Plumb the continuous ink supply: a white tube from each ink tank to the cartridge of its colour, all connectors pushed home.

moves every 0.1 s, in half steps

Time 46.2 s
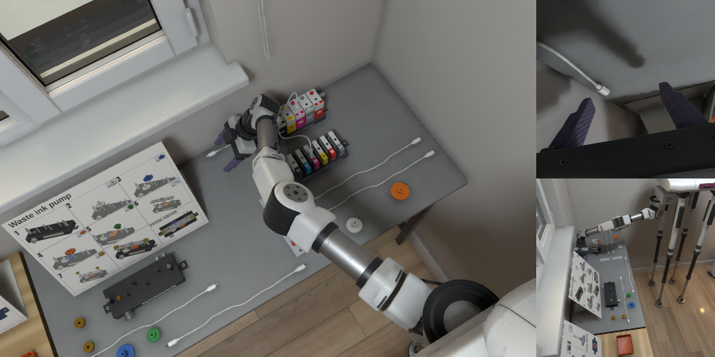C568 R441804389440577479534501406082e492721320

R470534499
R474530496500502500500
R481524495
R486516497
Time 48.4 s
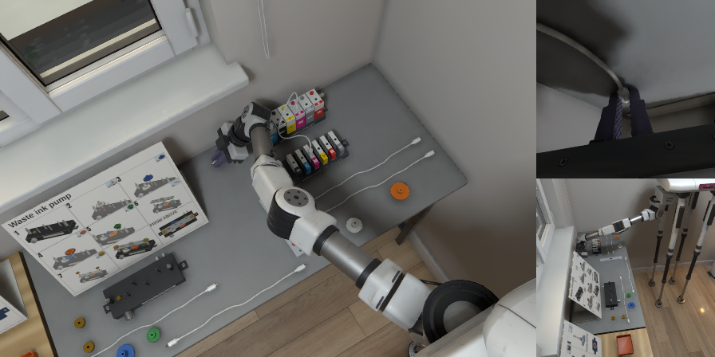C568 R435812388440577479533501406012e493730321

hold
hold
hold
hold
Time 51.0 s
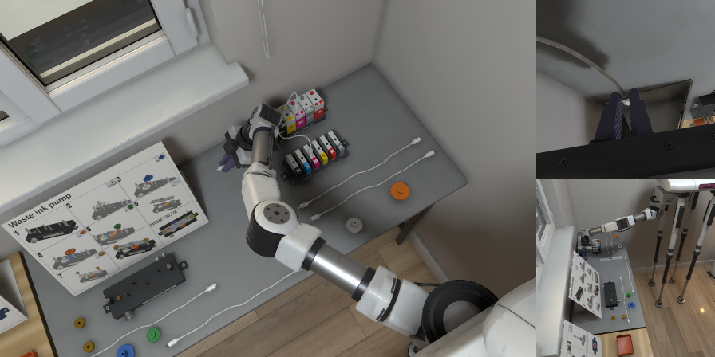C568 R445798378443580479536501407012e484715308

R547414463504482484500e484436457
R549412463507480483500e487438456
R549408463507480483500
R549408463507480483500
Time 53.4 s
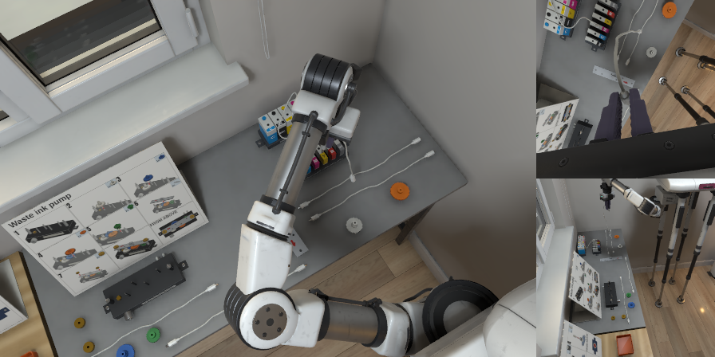C568 R512706350503600506592499462012e482677267

R582524558518482492500e496522554
R584524559517482494500e497524563
R584524559517480496500e502522567
R584526559517480496500e505530575
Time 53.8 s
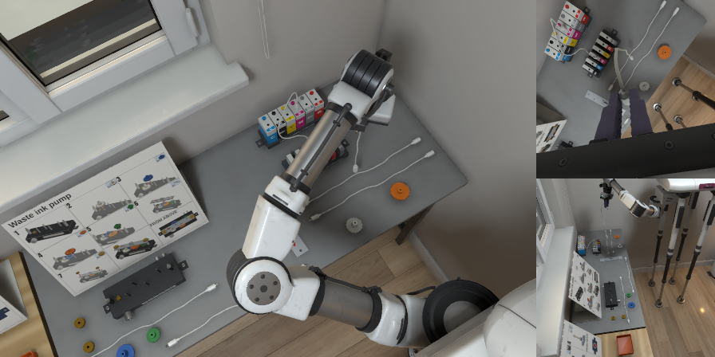C568 R532712364506598520597499477012e481682280

R582524558517482496500e510526573
R585524557517482496500e514528579
R585524557519482497500e523514573
R585526557518482498500e531502570
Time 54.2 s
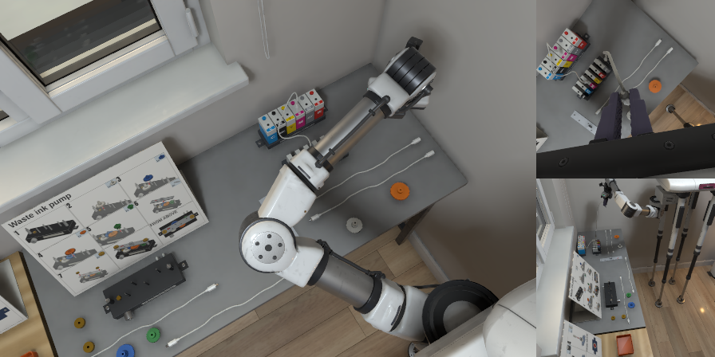C568 R550718377505595532600498490012e485687297

R581526557518482498500e537512577
R578526554520480499500e539514576
R558536549519480501500e534508556
R531544540517482500500e522504532
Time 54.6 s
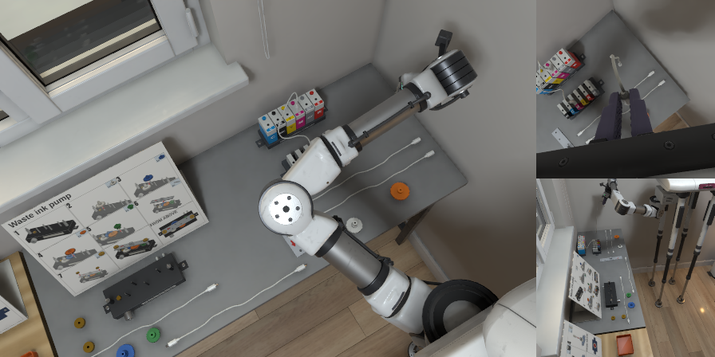C568 R564723387500590543600498503012e493689312

R495558528517482500500e500514506
R463570518518482503500e481526488
R442580512518482503500e469534475
R434584509516480502500e467534470
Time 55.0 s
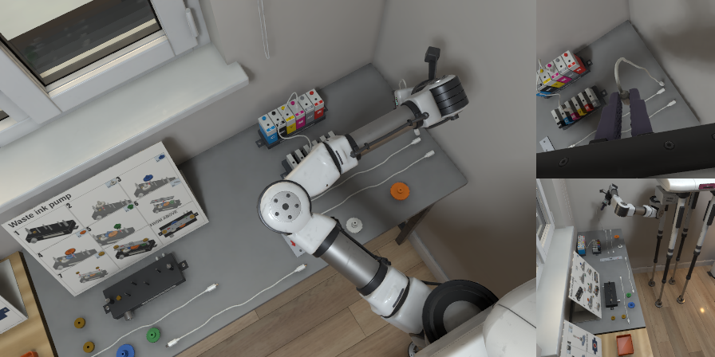C568 R562736393493584553599499516012e490694311

R432586508516480504500
R432584508516482504500
R432584508515482506500
R433584506515482506500e481544482
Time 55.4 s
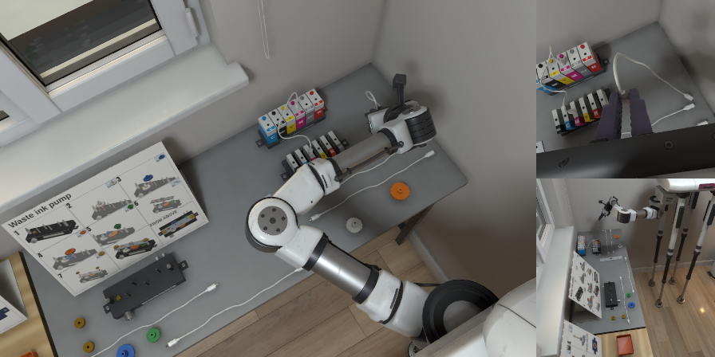C568 R546757395481577562595498531012e484703306

R435586507517480507500e482546485
R435584507517480507500e487554489
R440582506514482508500e488556491
R443578508512484507500e495554496
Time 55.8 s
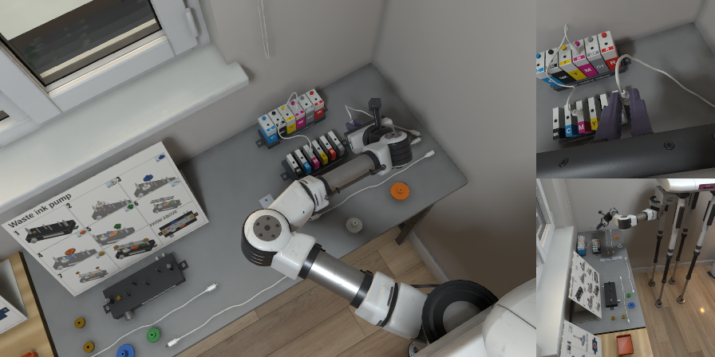C568 R534773396470569566590498543012e481714303

R457566507509488506500
R470552505507492505500
R483530504
R495516502
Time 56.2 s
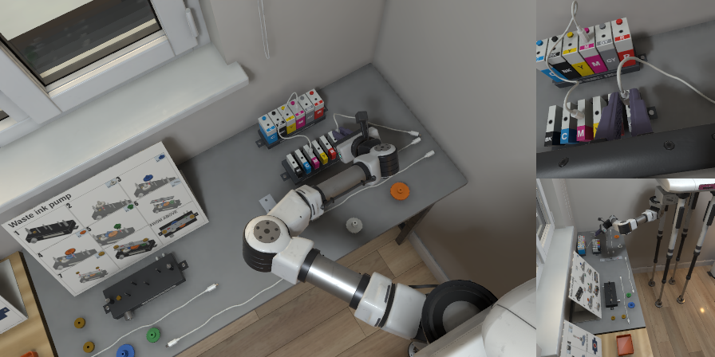C568 R525786397462564567587499550012e481723303

R497506501
hold
R500500500
hold
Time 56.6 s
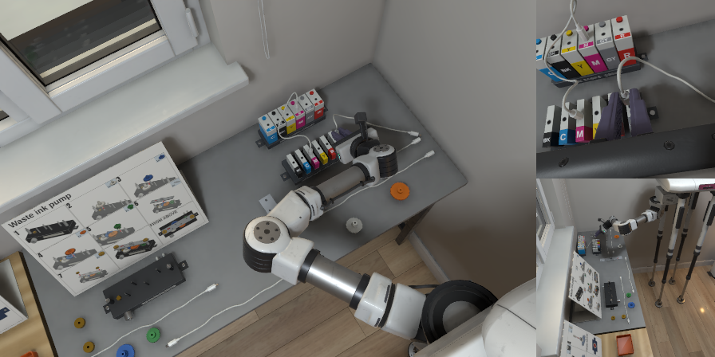C568 R525787398462564567587499550012e481723302

hold
hold
hold
hold
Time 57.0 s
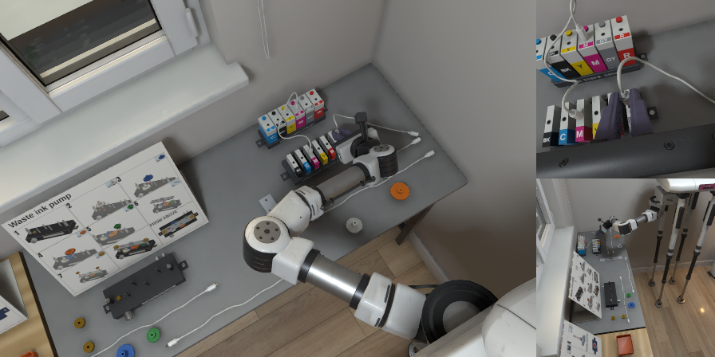C568 R525787398462564567587499550012e481723303

hold
hold
hold
hold
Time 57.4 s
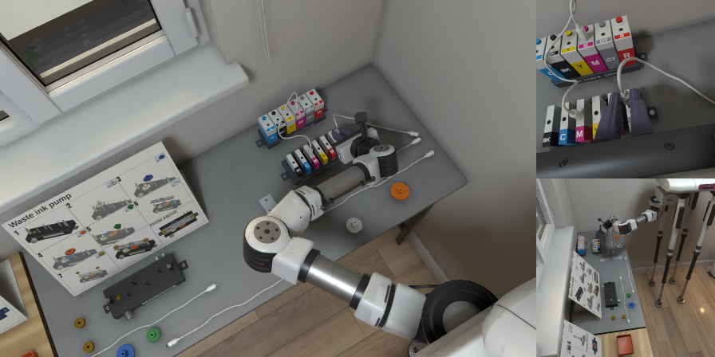C568 R525787398462564567587499550012e481723303

hold
hold
hold
hold
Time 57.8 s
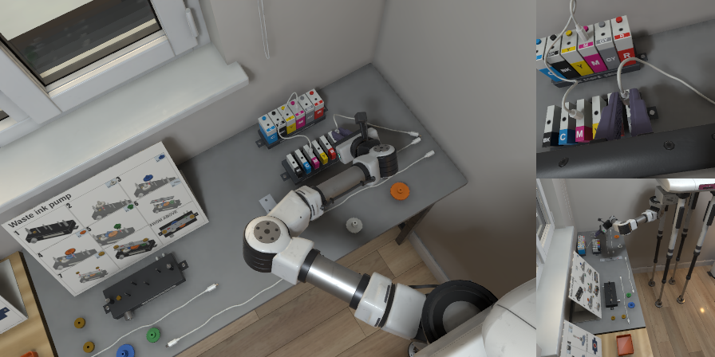C568 R525787398462564567587499550012e481723303

hold
hold
R495492496
R490482492e492484486
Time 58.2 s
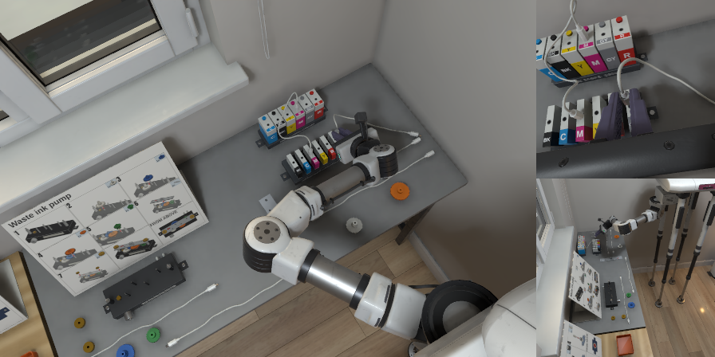C568 R525786397462564567587499550012e480723302

R481464484e487470473
R471448476
R461436468501498498500e478452442
R458430464e482444437
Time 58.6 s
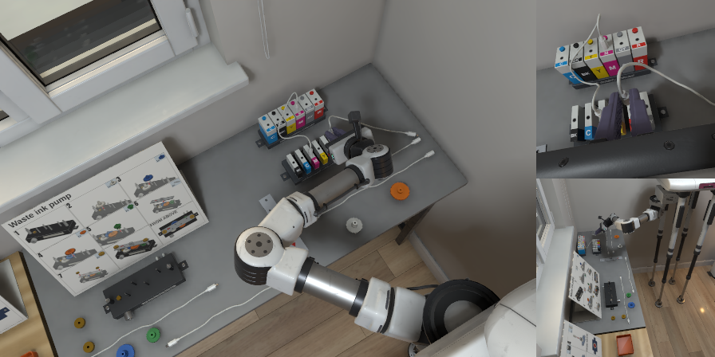C568 R520778393462564567587498550012e477715294

R462432466
R470442473
R485472488
R505504504
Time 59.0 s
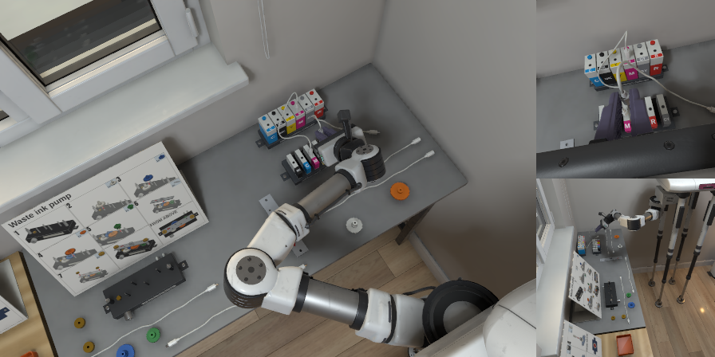C568 R513765387462564567586498550012e475707283

R525538523
R538560534e517542567
R543570538e523546573
R542568536e522544564
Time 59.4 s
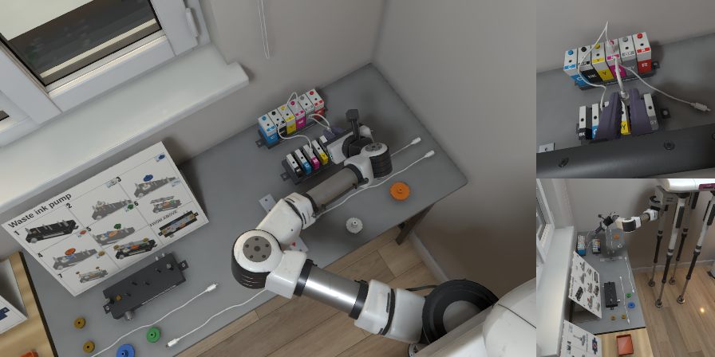C568 R520776393462564567586498550012e477714295

R532558528
R522546520
R511530511
R505516504
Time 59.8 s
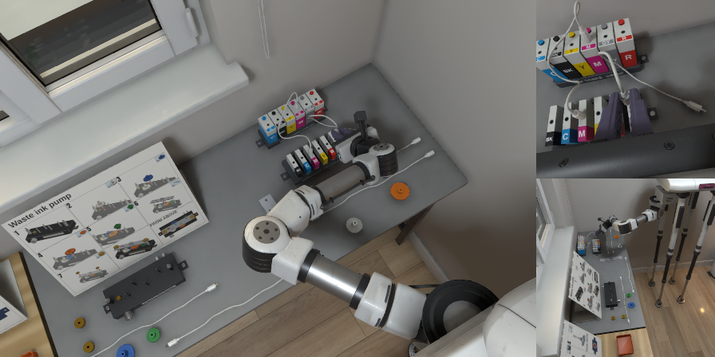C568 R525786398462564567586498550012e481722302

R501506503
hold
R500500500
hold
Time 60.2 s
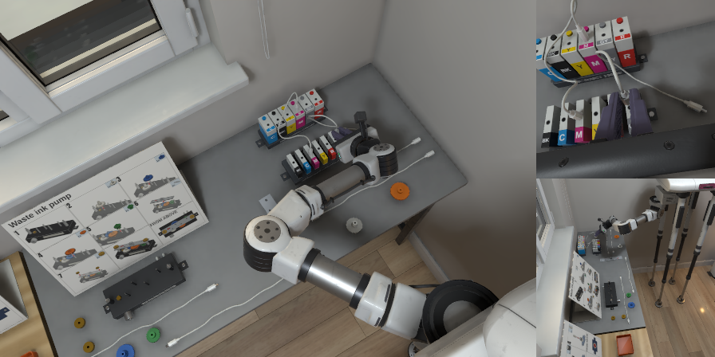C568 R525787398462564567586498550012e481723303

hold
hold
hold
hold
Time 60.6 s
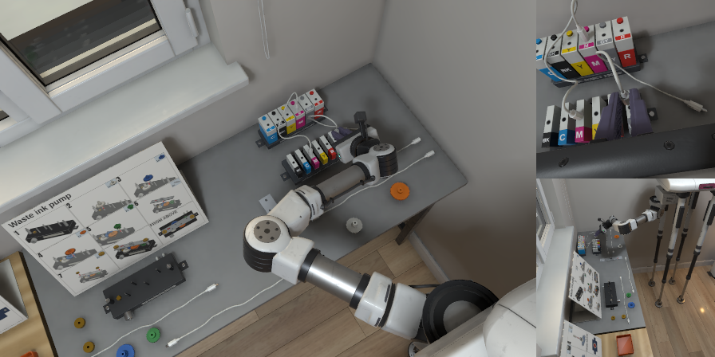C568 R525786398462564567586498550012e481723303

hold
hold
hold
hold
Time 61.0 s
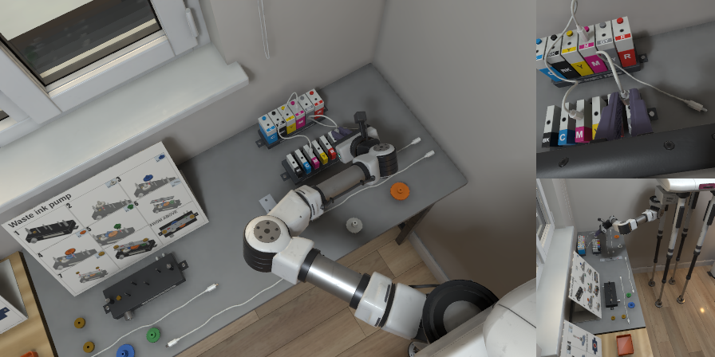C568 R525786398462564567586498550012e481723303

hold
hold
hold
hold
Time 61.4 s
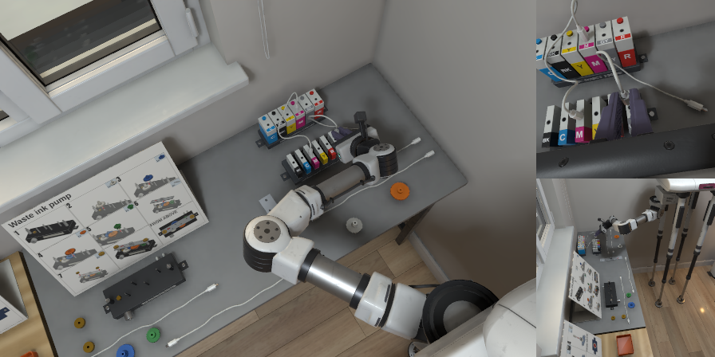C568 R525786398462564567586498550012e481723303

hold
hold
hold
hold
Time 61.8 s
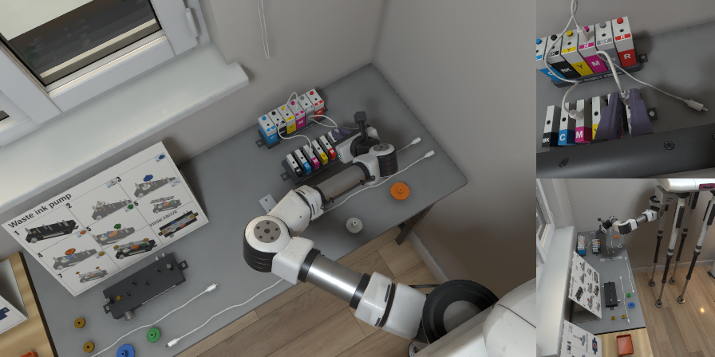C568 R525786398462564567586498550012e481723303

hold
hold
hold
hold
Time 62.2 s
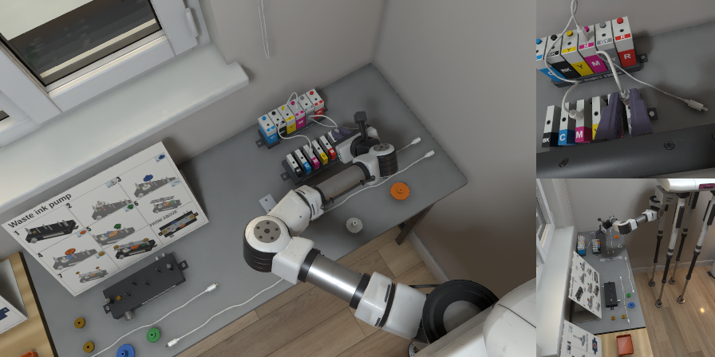C568 R525786398462564567586498550012e481723303

hold
R500512500
R500524500499500502500e502508505
R499526502e502510505
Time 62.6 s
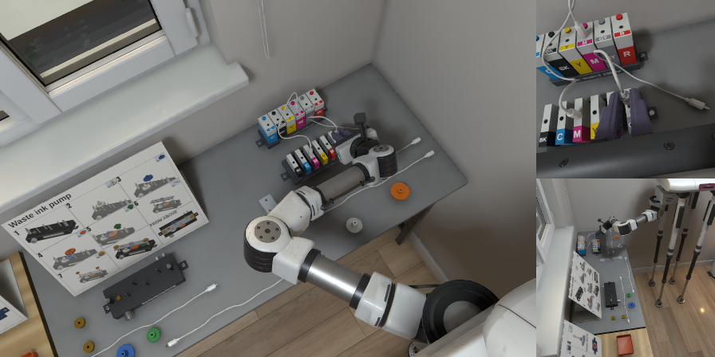C568 R525788398462564567586498550012e481724303

R499520502e501510503
R500518500e500512500
R501516498e500508500
R501516498e500508500
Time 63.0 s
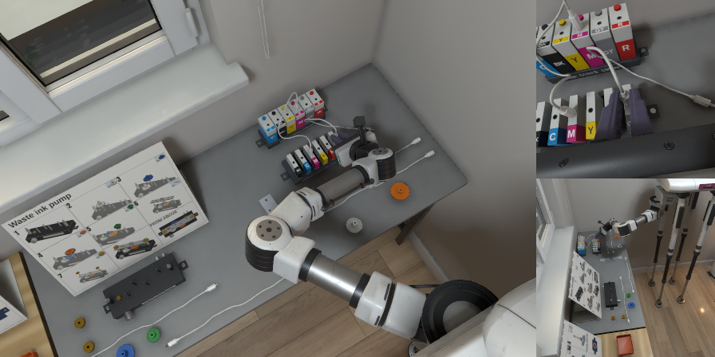C568 R525793398462563567586499550012e481726304

R501518498498502499500e502508501
R501522498e502510501
R501524498495500496500e502510501
Re503506503
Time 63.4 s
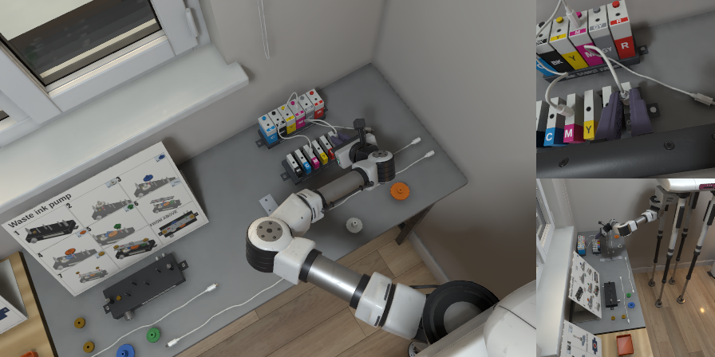C568 R525794398462563568587499550012e482728304

hold
R501508498498500499500
R500502500
R500500500498500499500
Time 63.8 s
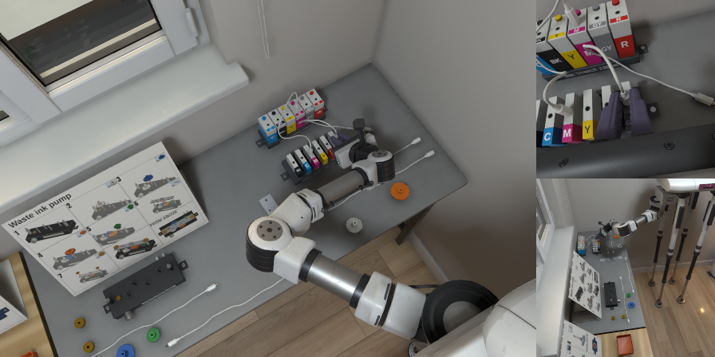C568 R525795398462563568587498550012e482727304

hold
hold
R500500500500500500510
R500500500500500500507
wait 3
